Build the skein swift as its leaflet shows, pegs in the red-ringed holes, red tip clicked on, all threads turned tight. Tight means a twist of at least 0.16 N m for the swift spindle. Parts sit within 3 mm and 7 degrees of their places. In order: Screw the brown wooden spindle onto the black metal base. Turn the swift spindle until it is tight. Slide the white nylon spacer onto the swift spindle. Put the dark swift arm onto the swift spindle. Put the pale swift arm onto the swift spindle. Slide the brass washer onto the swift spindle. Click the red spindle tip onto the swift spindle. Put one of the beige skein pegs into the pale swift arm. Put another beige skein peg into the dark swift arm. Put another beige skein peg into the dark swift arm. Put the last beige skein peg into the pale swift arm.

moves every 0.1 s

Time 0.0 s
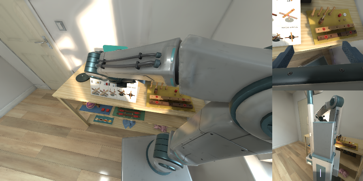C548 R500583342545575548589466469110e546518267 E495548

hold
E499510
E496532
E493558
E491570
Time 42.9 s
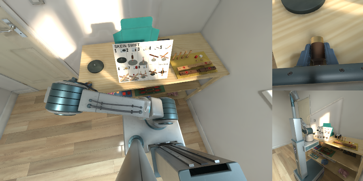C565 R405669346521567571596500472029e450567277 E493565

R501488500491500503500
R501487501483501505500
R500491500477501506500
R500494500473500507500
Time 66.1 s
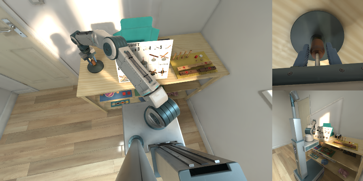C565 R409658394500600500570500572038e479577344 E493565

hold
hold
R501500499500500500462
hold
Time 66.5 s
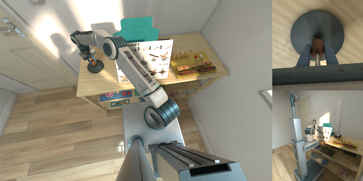C565 R409658394500600500570500572029e479577344 E493565

hold
hold
R500500500500504500500
R500500500500525500500
R500500500500549500500
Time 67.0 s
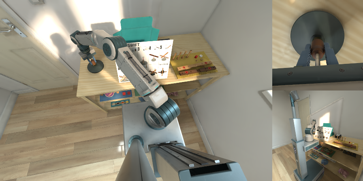C565 R409658394500600500583500556029e478577344 E493565

R500500500501562500500
R501500500501565500500
R501500500501565501500
R501500500501565500500
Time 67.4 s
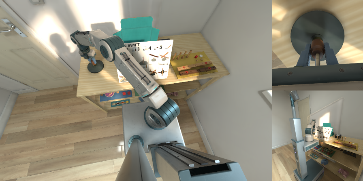C565 R409659394500600500596500470029e476576341 E493565

R501500500501565500500
R501500500501566500500
R501500500501566500500
R501500500501565501500
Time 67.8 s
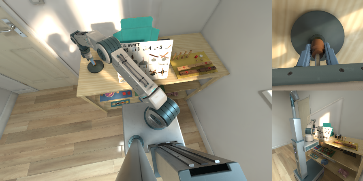C565 R409659394500600499536499407029e473575338 E493565

R501500500501565500500
R501500500501565500500
R501500500501565500500
R501500500501565500500
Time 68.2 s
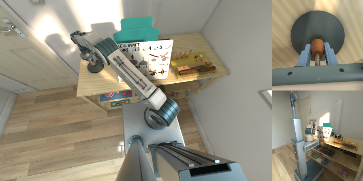C565 R409659394500600499450499414029e471575335 E493565

R501500500501565500500
R501500499501566500500
R501500499501566500500e490500488
R501500499501565500500
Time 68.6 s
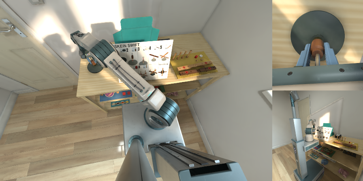C565 R409659394500600499401500486029e468575332 E493565

R501500499501565500500
R501500499501565500500
R501500499501565500500
R501501500501565500500
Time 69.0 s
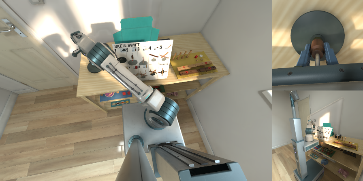C565 R409659394500600499420500560029e465576329 E493565

R501501500501565500500
R501501500501565500500
R500501500501566500500
R500501499501566500500
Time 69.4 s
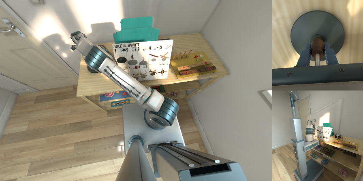C565 R409659394500600499509501600029e462578327 E493565

R500501500501565500500
R500501500501561500500
R500501500501540500500
R500501500501517500500
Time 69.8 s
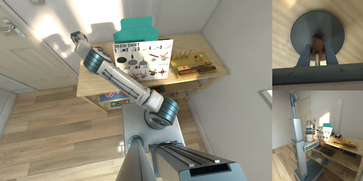C565 R409659394500600500570500571029e460579325 E493565

hold
hold
R500501500500500500510
R500501500500500500509
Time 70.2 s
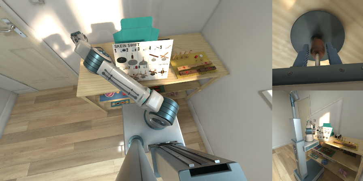C565 R409659394500600499571501571039e460579325 E493565

R500500500501496500500
R500499500501475500500
R500499499500452500500
R501499501500438500500e504496504
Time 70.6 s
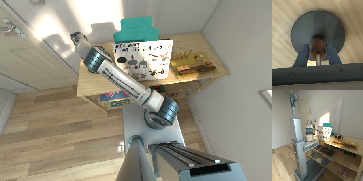C565 R409659394500600500535500594038e461578325 E493565

R501499501500435500500
R500499500500434500500
R500500500500435500500
R501500500500435500500
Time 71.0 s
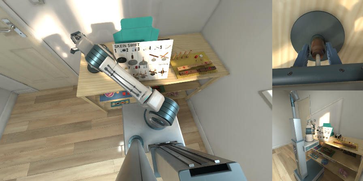C565 R409659394500600500458500591038e463577327 E493565

R501500500500435499500
R500499500500434499500
R500499500500435500500
R500499500500435500500
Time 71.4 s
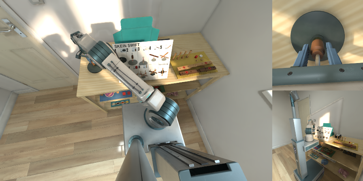C565 R409659394500600500401500513038e466575330 E493565

R501500500500435500500
R500500500500435499500
R500500500500435499500
R500499500500435499500
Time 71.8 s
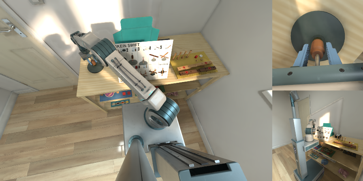C565 R409659394500600500428500430038e469574333 E493565

R500500500500435500500
R500500500500435500500
R501500500500435499500
R501500500500435499500
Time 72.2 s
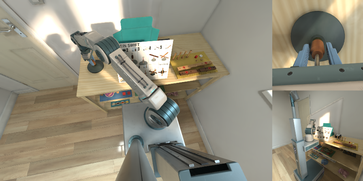C565 R409659394500600500510500400038e472574337 E493565

R500500500500435499500e504502506
R500500500500435499500
R499500500500435499500
R500500500499435500500
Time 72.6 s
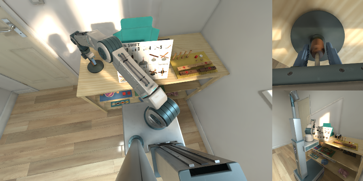C565 R409659394500600500577500437038e474575339 E493565

R501500501499435500500
R501500500500434500500
R500500499500434499500
R500499499500435499500
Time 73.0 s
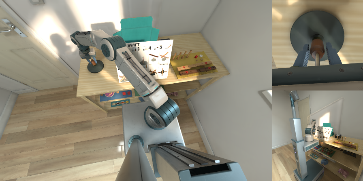C565 R409659394500600500595500533038e477576343 E493565

R500499500500439500500
R501500500500460500500
R501500500500483500500
hold
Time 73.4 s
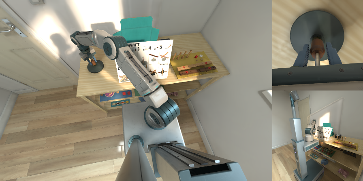C565 R409659394500600500569500572038e479577344 E493565

hold
hold
R500500500500500500462
hold
hold
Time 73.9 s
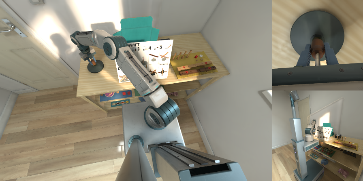C565 R409659394500600500569500572029e479577344 E493565

R500500500
R500500500500514500500
R500500500500538500500
R500500500500557500500
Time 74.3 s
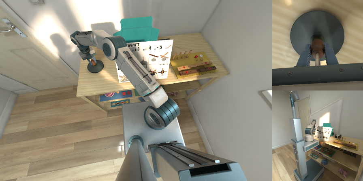C565 R409659394500600500589500546029e478577344 E493565

R500500500500564501500
R500501500500565501500
R501501500500565501500
R501501500501565501500
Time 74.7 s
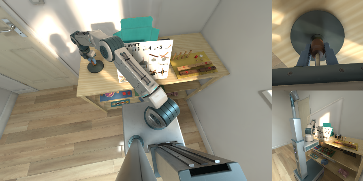C565 R409659394500600500592500460029e476576341 E493565

R501501500501565500500
R501501500500566500500
R501501500500566501500
R501501500501565500500
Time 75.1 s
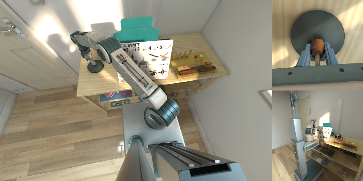C565 R409659394500600499525500403029e473575338 E493565

R501501500501565500500e491498489
R501501500501565500500
R502501500501565500500
R502501500501565500500
